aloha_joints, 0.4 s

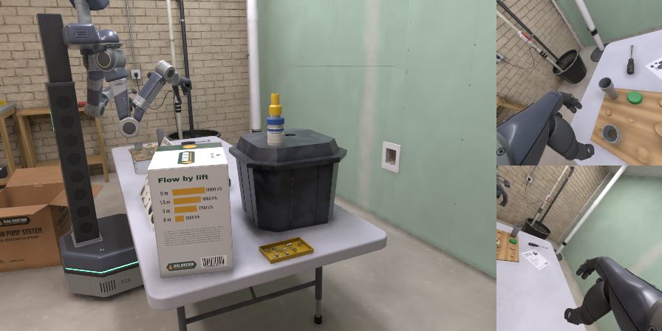R joints 43 14 -26 127 55 -91 -32, 420 -140 935, 30 29 -91, 66 63 42, 67, tips 15 6 125, 24 88 125, 7 87 125, -10 40 66, -21 39 59. L joints 91 32 -39 82 25 -70 -7, 345 635 766, 0 0 -100, -73 -69 0, 71, tips 15 -4 124, 24 -90 125, 6 -90 126, -10 -41 66, -22 -39 60. Torso joints 510. Base. Camera -252 -1914 1107, 48 83 -28, 86 -51 -4
[1.588, 0.563, -0.686, 1.434, 0.434, -1.228, -0.114, 0.74, 0.015, -0.004, 0.124, 0.024, -0.090, 0.125, 0.006, -0.090, 0.126, -0.010, -0.041, 0.066, -0.022, -0.039, 0.060, 0.757, 0.243, -0.462, 2.224, 0.962, -1.591, -0.553, 0.70, 0.015, 0.006, 0.125, 0.024, 0.088, 0.125, 0.007, 0.087, 0.125, -0.010, 0.040, 0.066, -0.021, 0.039, 0.059, 0.510, 0.000, 0.000, 0.000]

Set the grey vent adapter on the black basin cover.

[1.557, 0.491, -0.684, 1.266, 0.408, -1.017, -0.172, 0.74, 0.015, -0.004, 0.124, 0.024, -0.090, 0.126, 0.006, -0.090, 0.126, -0.010, -0.041, 0.066, -0.021, -0.039, 0.060, 0.757, 0.242, -0.462, 2.223, 0.961, -1.591, -0.553, 0.70, 0.016, 0.005, 0.124, 0.024, 0.087, 0.126, 0.006, 0.087, 0.124, -0.010, 0.040, 0.066, -0.021, 0.039, 0.059, 0.510, 0.000, 0.000, 0.000]
